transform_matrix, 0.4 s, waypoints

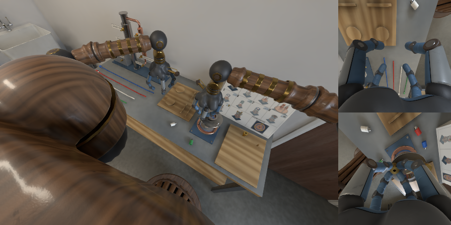R 529 135 1025, -1 0 -100, 29 -96 0, 23, tips 0 -21 177, 21 0 178, 0 21 177, -21 -1 177. L 534 449 1048, 0 0 -100, -64 -76 0, 84, tips 0 52 179, 52 0 179, 0 -52 179, -52 0 179. Camera 94 48 1609, 45 35 -82, 61 -79 0
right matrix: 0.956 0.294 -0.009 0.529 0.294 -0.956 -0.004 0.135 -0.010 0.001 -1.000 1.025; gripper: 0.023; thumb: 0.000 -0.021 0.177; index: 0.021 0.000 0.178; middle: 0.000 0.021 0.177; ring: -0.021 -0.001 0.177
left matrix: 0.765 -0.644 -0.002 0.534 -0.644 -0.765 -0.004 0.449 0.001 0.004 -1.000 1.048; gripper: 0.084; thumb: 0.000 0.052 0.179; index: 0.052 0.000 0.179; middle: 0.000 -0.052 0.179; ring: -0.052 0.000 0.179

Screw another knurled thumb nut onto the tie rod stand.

right matrix: 0.963 0.268 -0.005 0.529 0.268 -0.963 -0.003 0.135 -0.005 0.002 -1.000 1.025; gripper: 0.008; thumb: 0.000 -0.015 0.175; index: 0.013 0.000 0.174; middle: -0.001 0.013 0.174; ring: -0.014 -0.002 0.173
left matrix: 0.765 -0.644 -0.001 0.534 -0.644 -0.765 -0.004 0.449 0.002 0.003 -1.000 1.048
